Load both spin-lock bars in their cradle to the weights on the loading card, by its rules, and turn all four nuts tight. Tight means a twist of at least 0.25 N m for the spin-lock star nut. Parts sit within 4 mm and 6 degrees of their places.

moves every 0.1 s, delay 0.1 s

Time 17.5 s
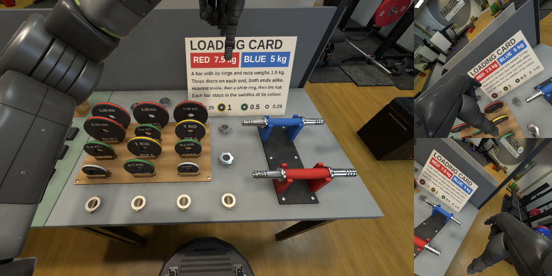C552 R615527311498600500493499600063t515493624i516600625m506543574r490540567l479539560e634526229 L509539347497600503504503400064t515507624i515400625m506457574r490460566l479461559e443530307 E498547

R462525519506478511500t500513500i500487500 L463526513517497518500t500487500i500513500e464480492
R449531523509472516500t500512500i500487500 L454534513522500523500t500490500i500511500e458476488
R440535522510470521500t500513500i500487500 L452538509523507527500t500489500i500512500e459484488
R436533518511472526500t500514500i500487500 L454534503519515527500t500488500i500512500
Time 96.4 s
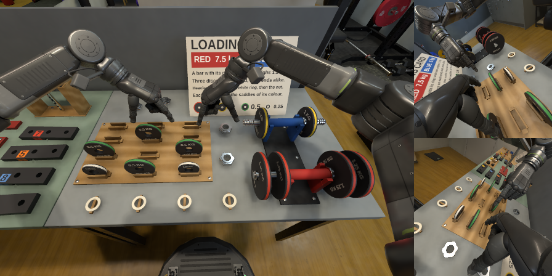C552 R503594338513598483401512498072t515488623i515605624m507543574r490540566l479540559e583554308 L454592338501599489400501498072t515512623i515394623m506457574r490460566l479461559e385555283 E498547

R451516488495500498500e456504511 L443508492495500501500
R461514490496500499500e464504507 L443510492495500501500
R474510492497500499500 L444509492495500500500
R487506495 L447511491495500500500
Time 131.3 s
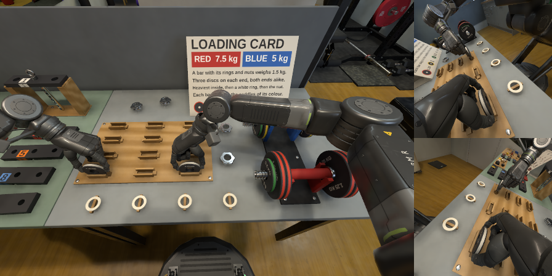C552 R487618313510596475401510497040t515508625i516584625m507543567r490540560l479540554e581564308 L413618311501597475400500498040t515491624i515415626m506457568r490460560l479460554e368562253 E498547

R501496499t502528495i502473495m500500497r500501498l500501498 L502496499t501472496i502528496m500500497l500499498
R502490499t502527496i502473496r500501498l500501498 L503492499500499500500t501473496i502527496m500500497
R507479501501503500500t502526496i502475496m500501498 L508484502500497500500t502474496i503526496m500499498r499499499l500499499
R515468503501506500500t502524497i502476497r500501499l500501499 L515477505500493500500t502475497i503525497l500499499
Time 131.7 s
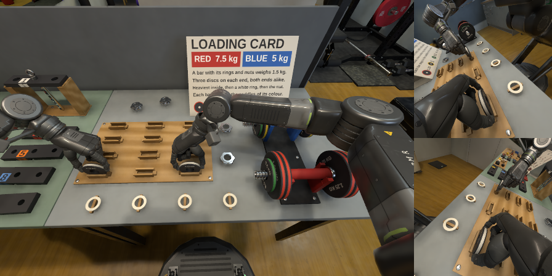C552 R488615313510596475401510498040t515508624i515584625m507544564r490542557l478541552e582562308 L414616311501597475400500496041t515491624i514415626m506456564r490459557l479459552e368561252 E498547

R527461506500510500500t502523497i502478497m500501499r499501499 L526474509500489500500m500499499
R538461508500513500500t502522498m500501499e538478486 L537478513500485500500m500499499r500499499e502495508
R547465511500516500500t501521498i501479498e544479480 L545484516500482500500t501474496i502526496l500499500
R551471513500516500500r500501500e546483475 L549489517500480500500t501472496i502527496r500499499
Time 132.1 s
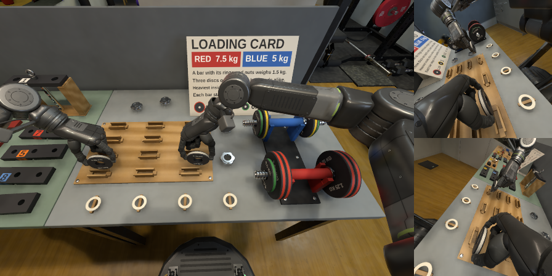C552 R498602316507597475401510512041t515508624i515584625m507545563r490542556l478542551e596554303 L424608315505597475402500481041t515491625i515415626m506455563r490458556l478459551e369560255 E498547

R555475514499517500500t502524497i502478497e545487471 L551493518500480500500i502528496
R556478513499516500500t502526497i502475497e544490467 L550495518500480500500t502472496
R557479513500516500500t502527496i502474496e539492466 L550496518501480500500i502528495
R557481514500516500500i502474496e537493464 L551496517501480500500
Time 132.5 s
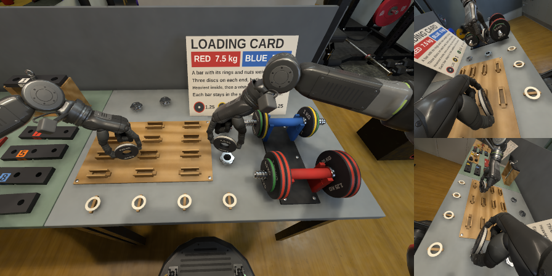C552 R522592322499596474408509537041t515509624i514584625m507545562r490543556l478542551e613550290 L446606324512597477412499452041t515491624i515415626m506455562r490457556l478458551e372561263 E498547

R557484514500516500500e532496465 L551497517501480500500
R557485515500516500500t502525497e528495465 L550498517500480500500
R558486515500517500500 L550497518500480500500t502473496i503527496
R558486514500517499500i503475496 L550497517500480499500
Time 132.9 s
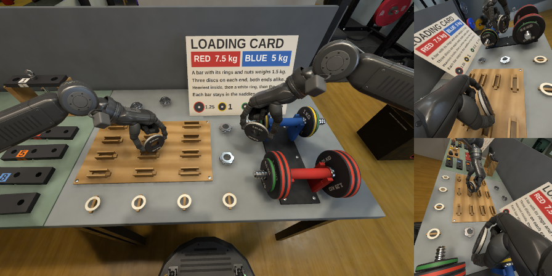C552 R541587328494596474417509554041t515509624i514584625m507545562r490543556l478542551e625548276 L463606330516597481426499433041t515491624i514415625m506455562r490457556l478458551e379561275 E498547

R557489514500516499500 L550499516501479499500t501474497i503525497
R557489515500516500500t501524497i502476497 L550499516501479500500
R557491515500516500500 L550499517500480500500
R558492515500516500500 L550499517500480500500
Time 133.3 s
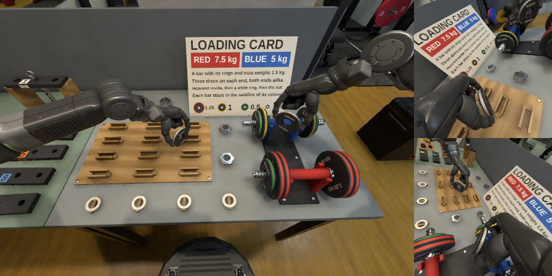C552 R564584334488596476431509572041t515508624i514584625m507545562r490543556l478542551e631548265 L484606337521597486447500415041t515491625i515415626m506455562r490457556l478458551e392563289 E498547

R557493515500516499500 L550499517500479500500t502472496i502527496
R556495516500517499500 L549499516501479500500t502471495i502529495
R556498516500517499500 L549499515501480500500
R556501517500516500500e503498491 L549500514500480500500e559502524
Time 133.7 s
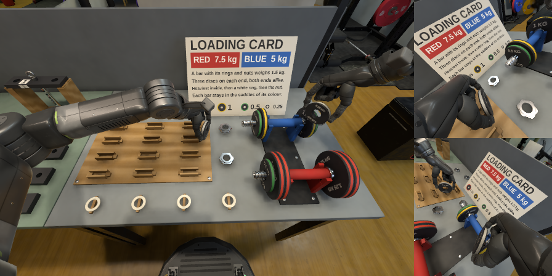C552 R586582341483596479449510586041t515508624i514584625m507545562r490543556l478542551e633549259 L504607345524597493472499404041t515491624i514415625m506455562r490457556l478458551e412566301 E498547

R554505517501516500500 L548499513500481500500e560499520
R552511518501517499500 L545499512501482500500t502473496i503527496e558498515
R544521517500517499500 L536499509501486500500
R532531515500517499500 L524499505500490500500t502475497i503525497
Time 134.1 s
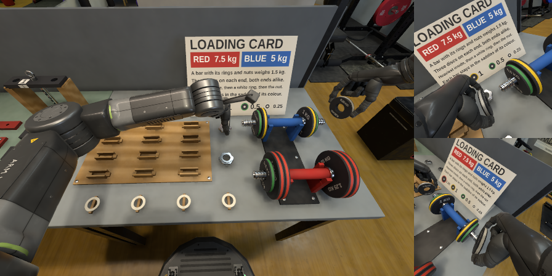C552 R608586348479596484470509595041t515508624i514584625m507545562r490543556l478542551e633549257 L522607350524597499496499400041t515491624i514415625m506455562r490457556l478458551e434566307 E498547

R516538512500516499500 L512498502i503524497
R501540509501515499500 L504498500500498499500t502476497
R491535505501512500500 L499498499
R488525501500508500500
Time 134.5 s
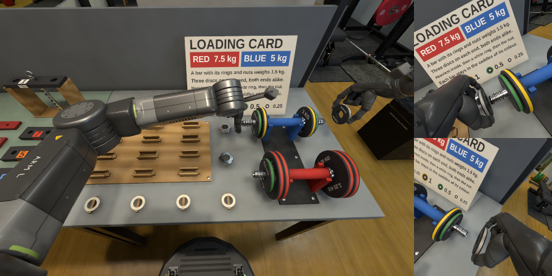C552 R613603354476596489492510599041t515508624i514584625m507545562r490543556l478542551e633552257 L527607352525597500503499400041t515491624i515415626m506455562r490457556l478458551e438566307 E498547

R491513499500505500500 L499498498501500500500
hold
R498499499
Rt500524497i503476497
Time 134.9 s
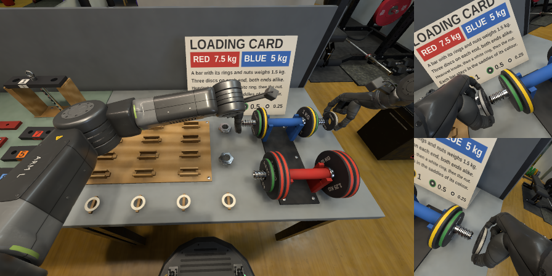C552 R611607354475596490497510599041t515508624i514584625m507545562r490543556l478542551e633553257 L527607351525597501503500400041t515491624i515415626m506455562r490457556l478458551e438566307 E498547

hold
hold
hold
L498498499
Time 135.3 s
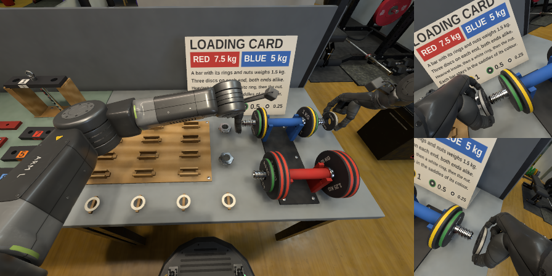C552 R611607354475596490497510599041t514508624i515584625m507545562r490543556l478542551e633553257 L527607351525597501503500400041t515491624i515415626m506455562r490457556l478458551e438566307 E498547

R498497499 L497498499
R497497499 L497498500
hold
L498498499
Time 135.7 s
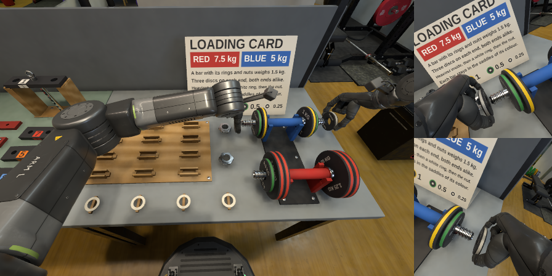C552 R610607354475596490497510599041t514509624i515584626m507545562r490543556l478542551e633553257 L527607352525597501503500400041t515491624i515415626m506455562r490457556l478458551e438566307 E498547

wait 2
R498498498t503524497 L500497499
R496498498 L501497498
R494498498500501500500 L503496497
R493497498 L504496496
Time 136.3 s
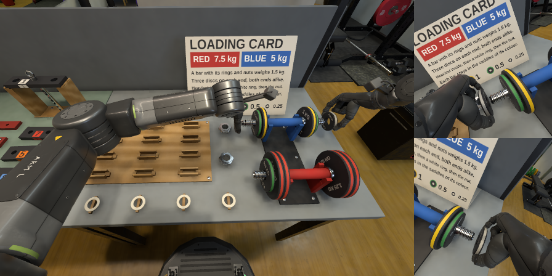C552 R610607354475596490497510599041t515508624i515584626m507545562r490543556l478542551e633553257 L527607351525597501503500400041t515491624i515415626m506455562r490457556l478458551e438566307 E498547

R493497498500501501500 L504496497
R493497499 L504497498
R493498499 L504498499
R493498499 L505498499
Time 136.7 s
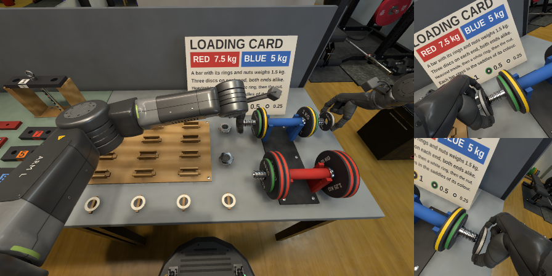C552 R607607354474596490498510599041t515508624i515584626m507545562r490543556l478542551e633553257 L530606351525597501503500400041t515491624i515415626m506455562r490457556l478458551e440566308 E498547

R493498499 L505498499
R493497499 L505498499
R494497499 L504498499
R496497499
